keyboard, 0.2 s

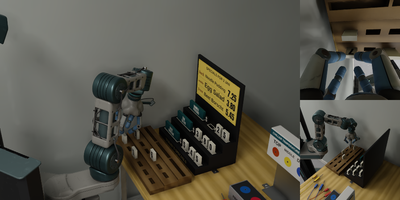R -109 1004 1529, -26 96 1, -38 -9 -92, 36, tips 0 -28 157, 28 0 157, 0 27 158, -27 0 158. Base. Camera 1101, 0 49 87, 100 0 0

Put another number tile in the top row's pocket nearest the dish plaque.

> a2 f1 s1 q2
